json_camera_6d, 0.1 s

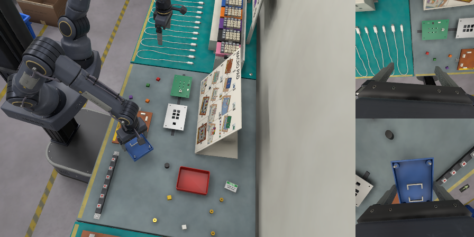R -183 98 1142, -2 53 85, -79 51 -34, 94. L -63 -399 1274, -2 53 85, -29 81 -51, 110. Base. Camera 1912, 2 -53 -85
{"right": {"position": [-0.183, 0.098, 1.142], "rotation": [0.612, 0.677, -0.409, -0.791, 0.509, -0.340], "gripper": 0.094}, "left": {"position": [-0.063, -0.399, 1.274], "rotation": [0.955, 0.262, -0.136, -0.294, 0.807, -0.513], "gripper": 0.110}, "base": [0.000, 0.000, 0.000]}

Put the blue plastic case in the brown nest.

{"right": {"position": [-0.192, 0.052, 1.170], "rotation": [0.332, 0.802, -0.496, -0.943, 0.269, -0.196], "gripper": 0.084}, "left": {"position": [-0.063, -0.399, 1.274], "rotation": [0.955, 0.261, -0.137, -0.294, 0.806, -0.513], "gripper": 0.110}, "base": [0.000, 0.000, 0.000]}
